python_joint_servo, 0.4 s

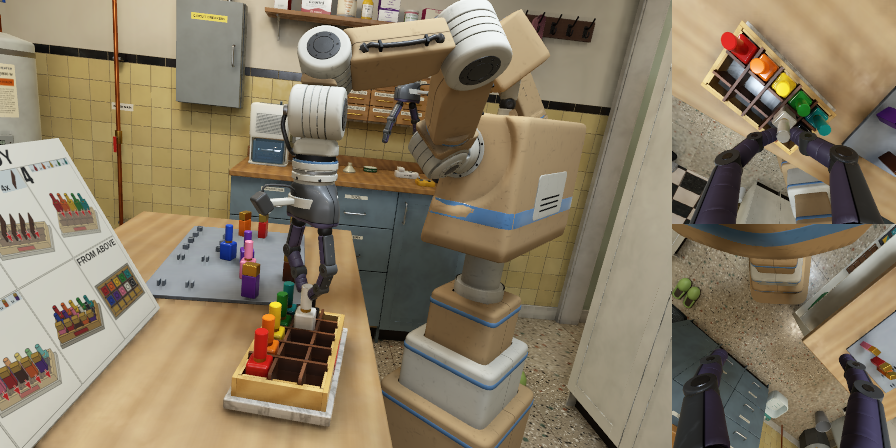R joints 162 -20 -115 72 -50 77 106, 279 50 1140, 0 0 -100, 0 100 0, 126, tips 0 -74 146, 0 74 147. L joints 44 142 -74 96 -69 33 -134, -24 670 970, -4 -1 -100, 99 -15 -3, 10, tips 0 13 145, 0 -13 146. Torso joints 436. Base. Camera -418 1071 1223, 64 -72 -27, -73 -68 10
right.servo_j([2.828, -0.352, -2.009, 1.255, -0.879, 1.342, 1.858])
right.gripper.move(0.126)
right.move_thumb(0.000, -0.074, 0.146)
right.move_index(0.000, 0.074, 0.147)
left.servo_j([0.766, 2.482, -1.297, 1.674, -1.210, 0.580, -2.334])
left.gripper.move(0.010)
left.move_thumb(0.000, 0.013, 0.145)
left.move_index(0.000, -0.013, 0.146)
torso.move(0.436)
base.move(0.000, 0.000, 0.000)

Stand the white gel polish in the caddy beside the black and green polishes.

left.servo_j([0.787, 2.465, -1.320, 1.685, -1.194, 0.551, -2.317])
left.gripper.move(0.000)
left.move_thumb(0.000, -0.002, 0.139)
left.move_index(0.000, 0.010, 0.135)
